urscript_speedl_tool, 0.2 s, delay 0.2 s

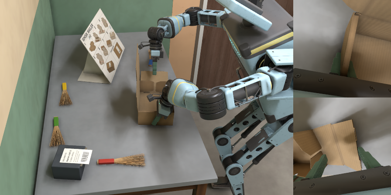R 69 999 1581, -1 94 -35, 3 35 94, 83. L 63 1041 1200, -38 92 0, 1 1 100, 9. Base. Camera 1062, 1 60 80, 100 -2 0

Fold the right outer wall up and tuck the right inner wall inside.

speedl(in_tool([0.000, -0.069, -0.004, 0.13, 0.03, 0.01]), a=5) # right
rq_move(69) # right
speedl(in_tool([0.000, 0.000, 0.000, 0.00, 0.00, 0.00]), a=5) # left
rq_move(238) # left
set_base([0.000, 0.000, 0.00])
